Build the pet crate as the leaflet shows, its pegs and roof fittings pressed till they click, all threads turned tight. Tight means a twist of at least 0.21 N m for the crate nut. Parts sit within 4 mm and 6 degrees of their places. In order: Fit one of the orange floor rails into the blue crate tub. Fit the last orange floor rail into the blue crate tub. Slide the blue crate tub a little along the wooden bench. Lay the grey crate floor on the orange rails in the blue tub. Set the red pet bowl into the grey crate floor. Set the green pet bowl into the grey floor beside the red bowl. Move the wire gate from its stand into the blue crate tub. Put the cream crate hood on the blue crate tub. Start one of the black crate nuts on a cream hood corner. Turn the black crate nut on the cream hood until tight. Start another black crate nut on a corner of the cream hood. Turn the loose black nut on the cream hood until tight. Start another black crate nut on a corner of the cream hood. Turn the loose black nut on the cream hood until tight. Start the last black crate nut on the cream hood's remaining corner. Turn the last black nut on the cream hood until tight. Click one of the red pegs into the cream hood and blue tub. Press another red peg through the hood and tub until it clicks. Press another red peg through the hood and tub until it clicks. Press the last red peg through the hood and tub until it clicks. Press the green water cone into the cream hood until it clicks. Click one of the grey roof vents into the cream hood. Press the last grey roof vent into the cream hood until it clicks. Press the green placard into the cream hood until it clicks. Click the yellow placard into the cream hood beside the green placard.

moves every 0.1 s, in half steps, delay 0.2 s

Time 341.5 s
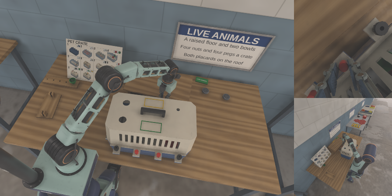C554 R540750435500600501577500436036e470653388

hold
hold
R500498498500500502500
hold
hold
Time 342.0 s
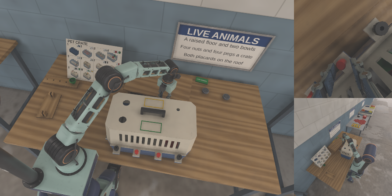C554 R540750434499600501577501436036e470653388

hold
R503506504
R505510505498500498500
hold
R500502502500500500500
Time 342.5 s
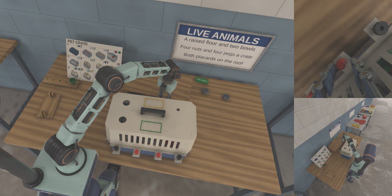C554 R540750435499600501577501436036e471654389

hold
hold
hold
R500500498500500500474
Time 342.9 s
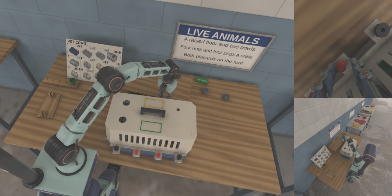C554 R541751435500600500577501436036e471654389

hold
hold
hold
hold
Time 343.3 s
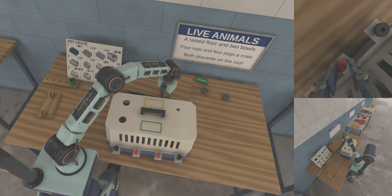C554 R541751435500600500577501436021e471654389

hold
hold
hold
R498502498507500495500
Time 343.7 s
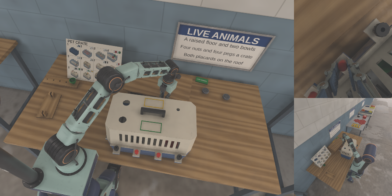C554 R541751435499600500577501436020e471654389

R495502497512500490500
R495500497514500487500
R495500497511500492500
R498504498507500495500
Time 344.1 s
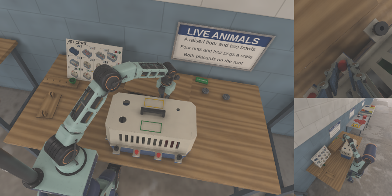C554 R540751434506600507577500436020e467648385

R500510500
R500510502
hold
hold
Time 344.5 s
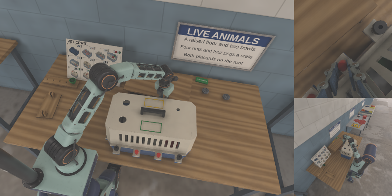C554 R540751434509599511577500436020e466645384

R498522500498500502500
R496534499
R496532499
R496522499
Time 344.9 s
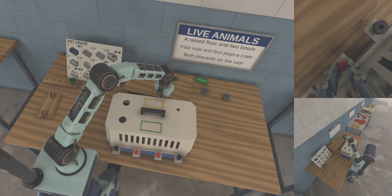C554 R540753434509599510577500436020e466646385

hold
hold
R498510500
R498500502498500502500
R500498502
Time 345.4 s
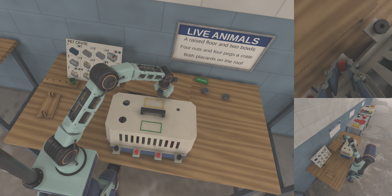C554 R540753433509599511577500436020e466646384

hold
hold
R498498502500500500513
hold
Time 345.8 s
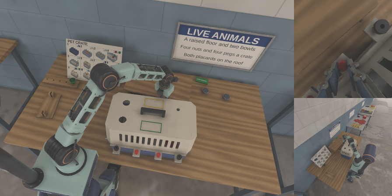C554 R540753434508599510577500436020e466646384

hold
hold
hold
hold
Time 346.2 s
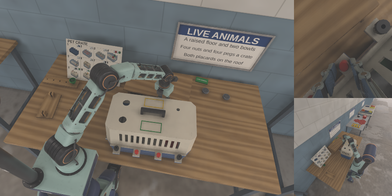C554 R539753434508599510577500436033e466646384

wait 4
R500478500
R498456500
R489444504
R472450511e469478498
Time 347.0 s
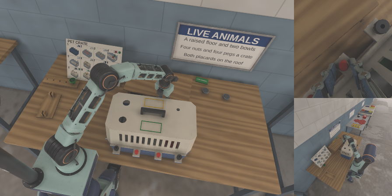C554 R540750434508599510577500436033e465644383

R445456522498496500500e456472502
R421464533498490500500
R408478540496486501500
R404490540496486501504
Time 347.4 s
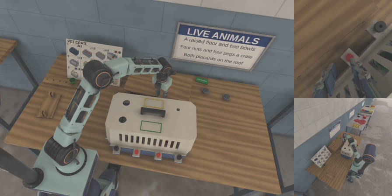C554 R531739438508599510578500438033e456638383

R404498542496486501500
R404500540496486501506
R402504541496484501500
R404506540498484500503
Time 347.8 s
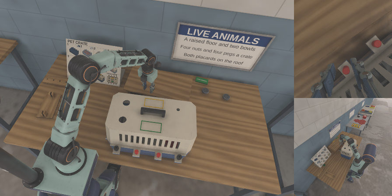C554 R509737446507599509585499447039e445634383

R403508536498484502500
R401510537496484503503
R403512536496486501500
R403514536496484501503
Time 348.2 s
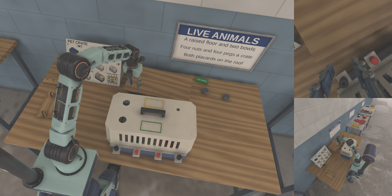C554 R487738455506600507591498458046e437632384

R403514536498484502500
R403516536498486502503
R403516534498484502500
R403516536498484502503
